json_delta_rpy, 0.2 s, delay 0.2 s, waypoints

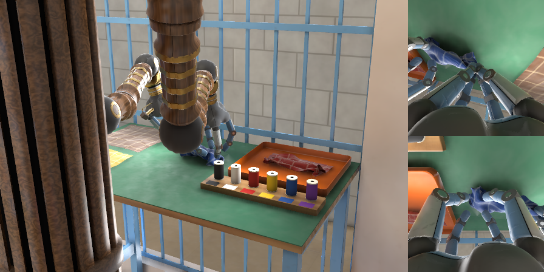R 659 25 39, 19 0 -98, 69 72 13, 50, tips 0 -34 179, 35 0 179, 0 35 179, -35 0 179. L 670 193 51, 22 -24 -95, -70 64 -32, 0, tips 0 8 183, 10 0 184, -1 -10 184, -10 -1 182. Base. Camera -643 -750 618, 80 50 -33, 52 -85 -2

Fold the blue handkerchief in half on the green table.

{"right": {"position": {"x": 0.8, "y": -0.9, "z": -21.1}, "rotation": {"roll": 0.0, "pitch": 3.2, "yaw": 0.0}, "grip": 0.26, "index": {"index_x": -0.1, "index_y": -0.1, "index_z": 0.0}, "middle": {"middle_x": -0.1, "middle_y": -0.1, "middle_z": 0.0}, "ring": {"ring_x": 0.4, "ring_y": -0.1, "ring_z": -0.1}}, "left": {"position": {"x": 0.8, "y": -0.1, "z": 0.8}, "thumb": {"thumb_x": 0.0, "thumb_y": -33.6, "thumb_z": -21.8}, "index": {"index_x": -48.9, "index_y": -0.6, "index_z": -34.0}, "middle": {"middle_x": 1.0, "middle_y": 46.4, "middle_z": -34.1}, "ring": {"ring_x": 41.8, "ring_y": 0.4, "ring_z": -32.9}}, "base": {"forward": 0.2, "left": 0.0, "turn_left": 0.0}}
